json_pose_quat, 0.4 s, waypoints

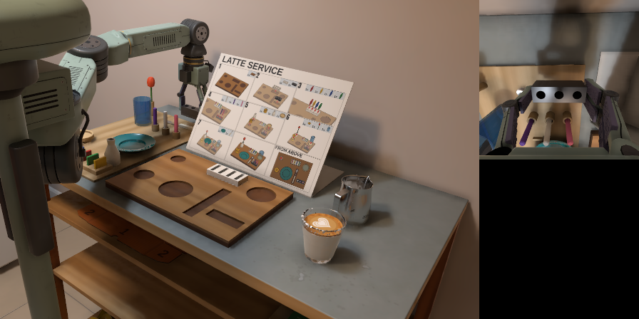R 853 204 71, 0 1 -100, -3 -100 -1, 84. Base. Camera -167 -689 546, 74 51 -43, 59 -81 6
{"arm": {"position": [0.853, 0.204, 0.071], "rotation": [0.003, -1.000, 0.014, -0.002], "gripper": 0.084}, "base": [0.000, 0.000, 0.000]}

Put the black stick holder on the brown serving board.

{"arm": {"position": [0.769, 0.184, 0.139], "rotation": [-0.002, -1.000, 0.009, 0.000], "gripper": 0.079}}
